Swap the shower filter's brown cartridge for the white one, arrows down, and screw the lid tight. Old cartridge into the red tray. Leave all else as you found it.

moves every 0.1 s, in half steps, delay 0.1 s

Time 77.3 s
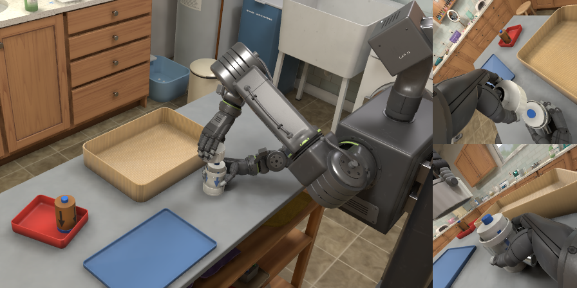C534 R524737555438527427424500565057t513505604i517574605m504575605r489576602l477573591e640704582 L522702552508599509561488578065t513496604i518419606m504418605r489424602l477423591e532616503

L524530538502452501500t500467495e555536561
L512554519502476501500i499520501m500511500e513552533
Rt501537492m500490499 L504552505e491550515
Rt501539491i500482499 L503540499t502460492i499523500m500513500r500506500e487538506
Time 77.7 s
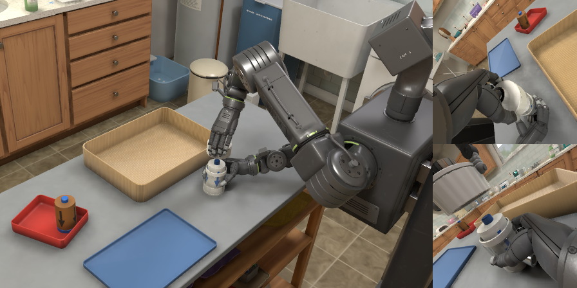C534 R524737555438527427424500565057t513505604i517574605m504575605r489576602l477573591e640705582 L525709557505599510543488590065t512497604i518419606m503418605r489424602l477423591e538622511

L502522497t502459491i499524500
Lr501507500
hold
Lt502459491
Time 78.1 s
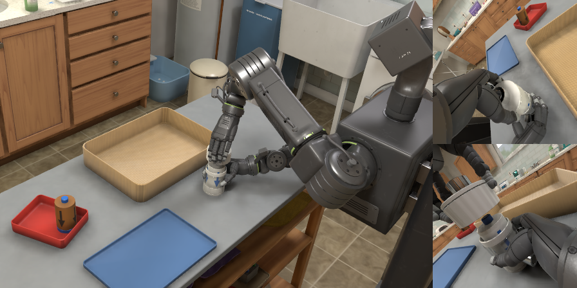C534 R525737555438527427424500565057t513505604i518574605m504575605r489576602l477573591e640705582 L525712557505599511543488590065t512496604i518419606m503418606r489424602l477423591e537625511

Lm501514499
hold
L499502497
L498512496
L497524498e489528503
L495534497e484536500
